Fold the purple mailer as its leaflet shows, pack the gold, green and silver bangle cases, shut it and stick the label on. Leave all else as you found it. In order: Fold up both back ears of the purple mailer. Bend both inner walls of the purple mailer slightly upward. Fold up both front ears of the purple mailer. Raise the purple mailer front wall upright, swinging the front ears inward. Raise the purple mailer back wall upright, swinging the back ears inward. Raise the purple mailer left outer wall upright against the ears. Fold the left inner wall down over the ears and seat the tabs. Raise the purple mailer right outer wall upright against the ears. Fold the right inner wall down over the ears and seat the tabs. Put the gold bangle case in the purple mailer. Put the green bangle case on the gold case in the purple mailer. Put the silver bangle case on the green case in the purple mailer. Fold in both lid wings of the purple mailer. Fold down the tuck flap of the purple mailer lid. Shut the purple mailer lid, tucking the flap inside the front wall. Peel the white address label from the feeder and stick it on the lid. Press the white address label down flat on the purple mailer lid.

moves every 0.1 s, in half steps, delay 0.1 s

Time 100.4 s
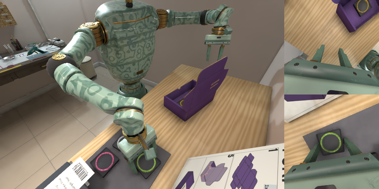C539 R498618302514598485426500433073e432549351 L595586421494596472403500524045e608547506

hold
R499500502500500500492
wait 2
R500468500
R500430500e495462498
R500396504
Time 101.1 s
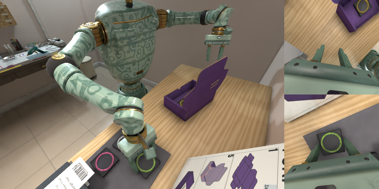C539 R498611302514598484426500433073e431546351 L595586420494596472403500524045e608547506

R503384519
R511412558502502501500
R519452599502506501500
R522482622502508501500
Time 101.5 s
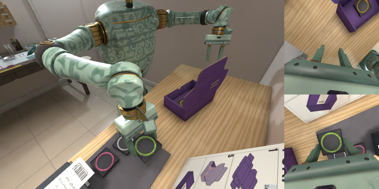C539 R499594310514598484425500434073e426536352 L595586421494596472403500524045e608547506

R525496630502506501500
R534504629502506501500e514474502
R544506625e535476500
R564508616503504499500e564482500
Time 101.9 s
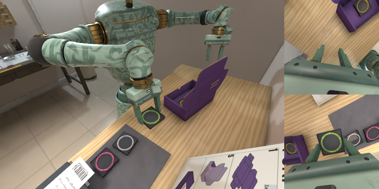C539 R508593341513598483421500438073e428531352 L595586421494596472403500524045e608547506

R580510604503504499500
R597512587
R609512575
R615514567
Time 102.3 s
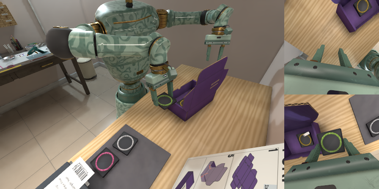C539 R525595358512598484420500440073e451529354 L595586421494596472403501524045e608547506

R611512561
R592510550
R565506536
R537504521
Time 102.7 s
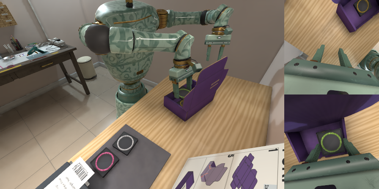C539 R548598370512598484420500440073e472531361 L595586421494596472403501524045e608547506

R517502510
hold
R502498501500500500500
hold
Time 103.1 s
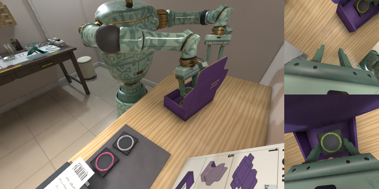C539 R550599371513598484420500440073e474532363 L595586421494596472403501524045e608547506

hold
R498522499
R496546498
R497562501
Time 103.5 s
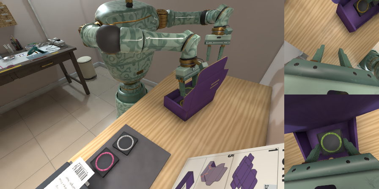C539 R550602371512598484420500440073e474535362 L595586421494596472403501524045e608547506

R497564501
R499552502
R499534502
R499516502
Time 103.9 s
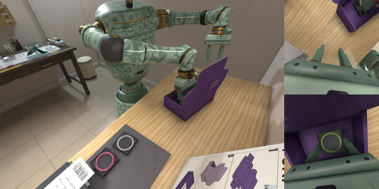C539 R550615371512598484420500440073e475542362 L595586421494596472403500524045e608547506

R498504499500502500519
hold
R499498502500500500500
hold
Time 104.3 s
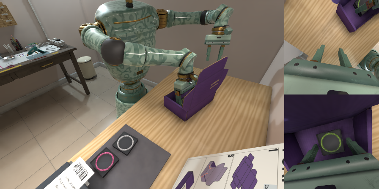C539 R550616371512598484420500441092e475542362 L595586421494596472403501524045e608547506

hold
hold
R497462501
R493424501
R475402493
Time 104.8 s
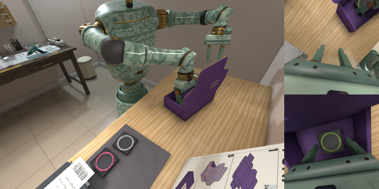C539 R550610371512598484420500440092e474537362 L595586421494596472403500524045e608547506

R451404478
R416436458
R388474441
R375492433500502500500
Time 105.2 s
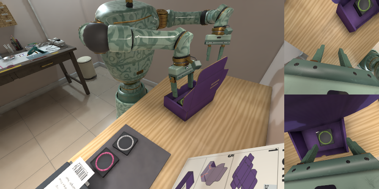C539 R536594365513598484420501440092e456528355 L595586421493596472403500524045e608547506

R374494430499508502500
R377494427501524503500
R381494422501542503503
R390496418501564503500
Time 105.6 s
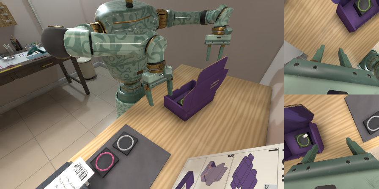C539 R510593350511598482413501451093e429529352 L595586421494596472403500524045e608547506

R403498419501582503500
R413500421501588503500
R420502424499590502500
R425518429499588502500
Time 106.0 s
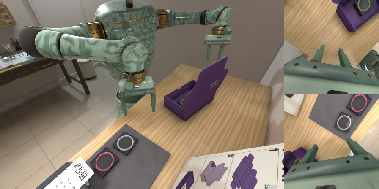C539 R490592332499598480400500508095e419527354 L595586421494596472403500524045e608547506

R432538437499578502500
R458556461499548502500
R484562486499518502500
R496546498
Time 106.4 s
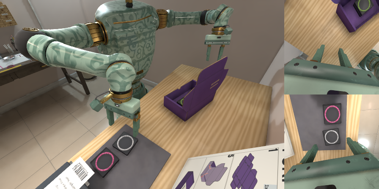C539 R478602322489598483414499552095e418531354 L595586421494596472403501524045e608547506

R499522502e503504499
R499506502e502494501
Re500498500
hold
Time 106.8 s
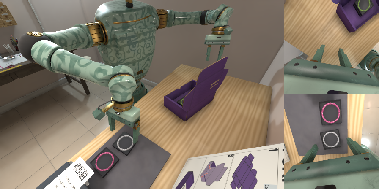C539 R478606322489598483415499552095e418532353 L595586421494596472403501524045e608547506

hold
R498524499500502500500
R498550499500504500500
R498554499
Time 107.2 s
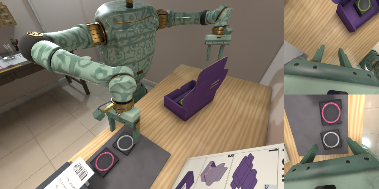C539 R478612322488598483415499553095e419534353 L595586421494596472403501524045e608547506

R498544499
R497524501
hold
R500500500
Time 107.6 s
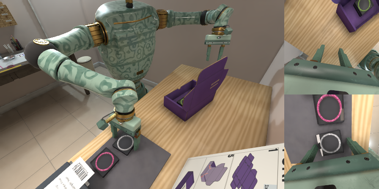C539 R478618321489598483415499553095e420537352 L595586421494596472403501524045e608547506

R500500500500500500471
hold
hold
hold
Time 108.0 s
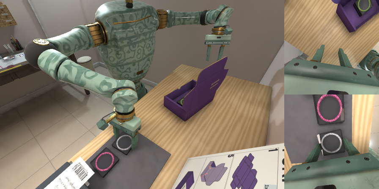C539 R478618321489598483415499553073e420537352 L595586421494596472403500524045e608547506

hold
R499500502500500500492
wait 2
R498464499
R500426500
R505394504500496500500
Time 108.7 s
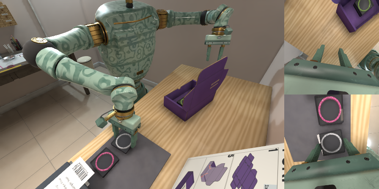C539 R478610321489598483415500553073e418534353 L595586420494596472403500524045e608547506

R512382512500486500500
R535412535500458500500
R557456559502432501500
R570486569500418500500
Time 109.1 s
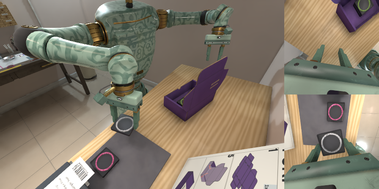C539 R485593328494598480404500526073e418527354 L595586421494596472403501524045e608547506

R574498570500414500500e528498495
R578502575501414498500e540502494
R587504581501418498500
R598508579501432498500
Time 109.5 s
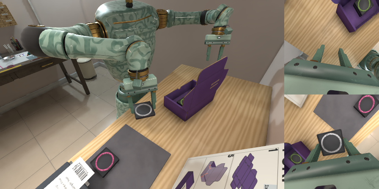C539 R502593344507598481407500464073e427528353 L595586421494596472403501524045e608547506

R608510577501450498500
R615510571501470498500
R618512569501486498500
R620514565
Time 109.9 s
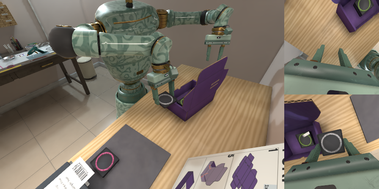C539 R530596361511598484420500440073e450529354 L595586421494596472403501524045e608547506

R617514561
R595510552499500497500
R569506537
R539502520
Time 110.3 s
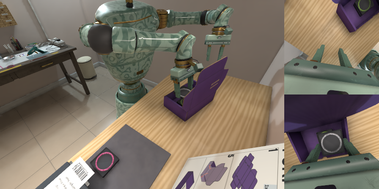C539 R547598370512598484420500440073e472531361 L595586421494596472403501524045e608547506

R518502508
R505500502
hold
hold
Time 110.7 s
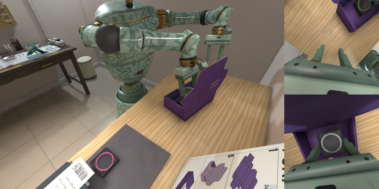C539 R550598371512598484420500440073e474531363 L595586421494596472403500524045e608547506

hold
R500532500
R501564503
R501568503
R500552500
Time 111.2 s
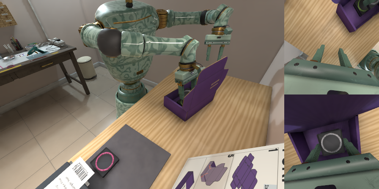C539 R550607371512598484420500440073e475538363 L595586421494596472403500524045e608547506

R497528501
R497508501500500500519
hold
hold
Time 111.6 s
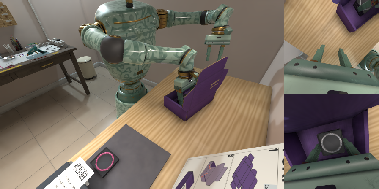C539 R550613371512598484420500441091e475540362 L595586421494596472403501524045e608547506

hold
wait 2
R499466502 L501490478490518507500
R495430502500498500491 L503482455478538514500
R476408494502488496500 L504474434466552522500
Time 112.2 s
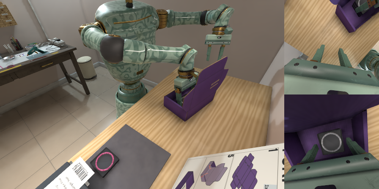C539 R550608371512598484420500440092e474536362 L595584417487594468406498533045e608549504

R452402485505472494473 L504470418460562526500
R420418468506452492500 L504470408457566527500
R400440455508436488484 L502476402460562526500
R399452448508428482500 L499492410473538516500
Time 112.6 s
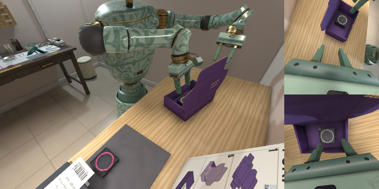C539 R537589367521597491439506421049e451531353 L597578399452577458431497572045e606556487

R411458445504424476500 L495506423487514505500
R441466445501424470500 L496506456
R471474443497426463500
R490482440497428459500
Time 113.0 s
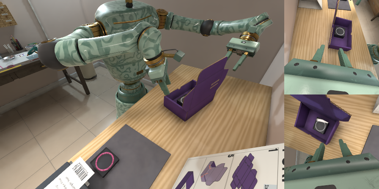C539 R522581355540591511493515401047e426542351 L596579386443571457441501580045e602556475

R498484442497430457497 L502500501500500500500
R507486442496430454497 L500498500
R517490442496434456500
R534500458497458472500
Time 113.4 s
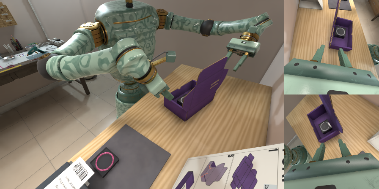C539 R523577341556573539553504415044e428551351 L596579386443571457441501580045e602556475

R547508477499484488500
R539508491
R520506496
R505502498
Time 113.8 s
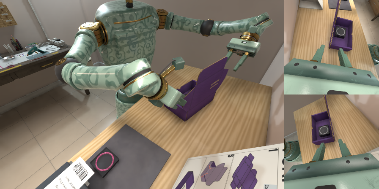C539 R530578337557570543560501420044e438553351 L596579386443571457440501580045e602556475

hold
hold
hold
R513516506495498511496 L493516492509500491494
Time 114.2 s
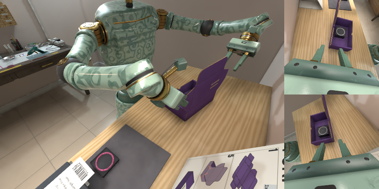C539 R530579337557570542559501419044e438553351 L596579386443571457440501580045e602556475

R524532511491498520488 L486532483517500486487
R527538514493498516500 L480538480514500489500
R521534516494500508468 L479534484507500494468
R512520512 L486520492502500496500
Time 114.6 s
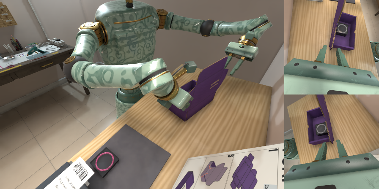C539 R535586339549578540560503420017e445553352 L593586383449578464441498580017e600557470

hold
hold
R504506506501504503500 L494504499502498501500
R500504511501524503500e469496495 L489504504503478499500
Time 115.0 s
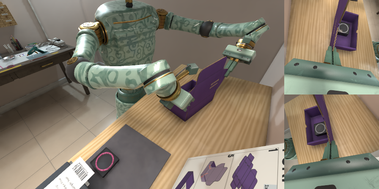C539 R536586340549578538559502420002e445553352 L593587382450578464440499580002e600557470

R496504518498546504500e437494494 L482504510501454498500
R493506530497568503500e421490495 L473504516499432497500
R493506536496584500500e428482498 L465504519497418497500
R497506540496586498500 L462506516495416496500
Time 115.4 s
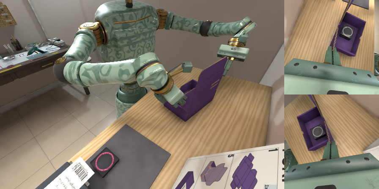C539 R534586343560579514523501403002e429551351 L590587385470579446413500549002e605558487

R502508540496580498500 L462506511495422498500
R506508536499576497500 L464506506496426500500
R511508534501576498500 L465506500497424503500e490504454
R514506533503578499500e587514502 L465506495497422503500e477528424
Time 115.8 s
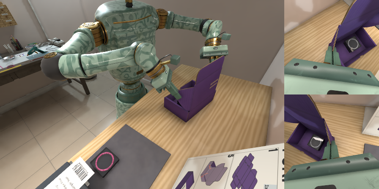C539 R534587351559576473461498408002e433547351 L582587387509576435401503490002e605558486

R517508530501578494500e603532509 L467508492492424503500e464542409
R516510527496574489500e608518518 L467510490487426501500e458532409
R509516524488552483500 L473514497478448495500
R498520519477526479500 L480520506470474484500
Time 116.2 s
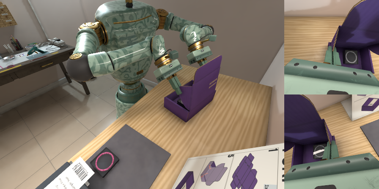C539 R537588357541571442418501443002e453551353 L576588386545570444422500437002e597564469

R489528519468508474500 L483526514464492477500
R485532519462502472500 L483530519460498473500
R485530518463502475500 L485530518463500475500e494544524
R490526513468500479500 L489526515468500479500e494530517
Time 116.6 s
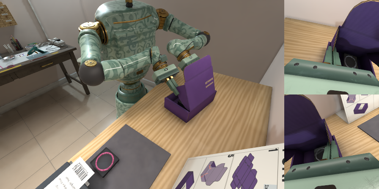C539 R535593361549544425415506448002e454563356 L572594389560542432426496433002e595575473

R495518506480500486500e499542513 L493518510480502486500e495520511
R498510504489500495500e496534509 L495510506489502495500e497510507
R499504502
R499502502499502502500 L497502503
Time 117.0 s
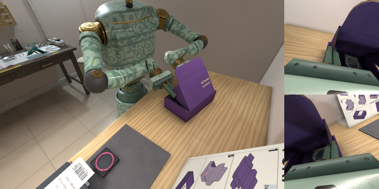C539 R534596363553528420416507447002e453569357 L572597390563526427425495434002e594578474

hold
hold
R501500498499500502520
hold
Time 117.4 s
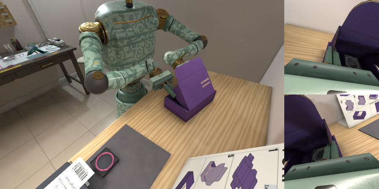C539 R534596363553528420415507447003e453570358 L572597390563526427425494434002e594578474

R500500500
hold
R499500502
R490498513
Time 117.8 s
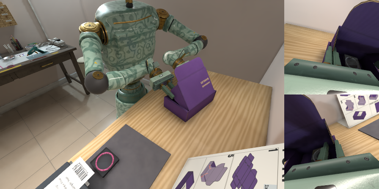C539 R534596363552528419415506447022e453570358 L571597390562527427425494434002e594578474

R475496531e483544514
R469494539e477562522 L499502502500500500500
R468494536e478562525
R467496520e470546517
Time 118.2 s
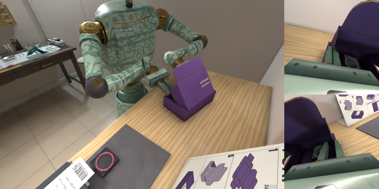C539 R528596370552528420415507447022e449581362 L571597390562526426425494434002e594578474

R463496499500502500500e459528508
R456498462499514502500e448526509
R450502427499526506503e445518506
R465494403504508526500e443448466
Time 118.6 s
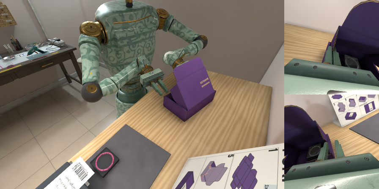C539 R518596360542531415410503456025e439586364 L571597390562526426425494434002e594578474

R488480396513476550506
R500468403519456561500
R506462419520448562506
R515454452521440556500
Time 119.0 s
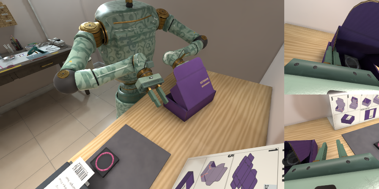C539 R518590342546557432430476433037e425558353 L571597390562526426425494434002e594578474

R525448487520434548508
R530444511520430544500
R532444521521428542507
R534444526521426540500
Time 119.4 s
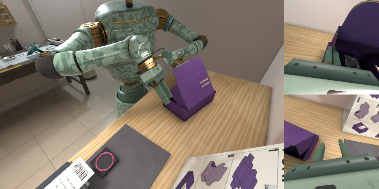C539 R524579341548581467481473406052e426544351 L571597390562526426425494434002e594578474

R538446532521426540504
R554452551523430532500
R574462569528438521500
R588478581528454506500
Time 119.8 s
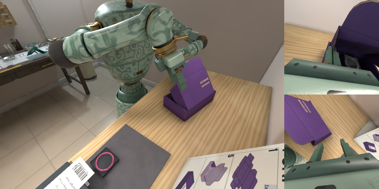C539 R538568353533594509540495409056e447535352 L571597390562526426425494434002e594578474

R597492587527468493500
R598498590525478487500
R598500590525480487500
R590502582524482487500
